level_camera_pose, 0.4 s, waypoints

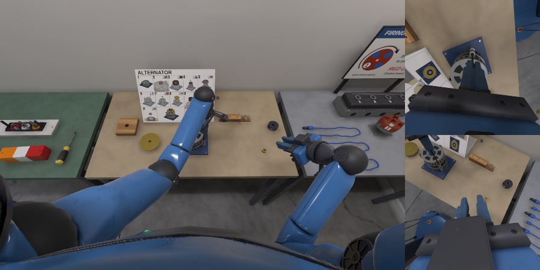R 296 582 336, -33 70 63, 79 -16 60, 20. L 7 717 481, 0 100 -1, -51 -1 -86, 4. Base. Camera 888, 0 84 54, 100 0 0
R574645334467570563579484560020 L502679370500600499449499414004 B500500500

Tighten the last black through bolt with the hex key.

L502680369500600500401500483000
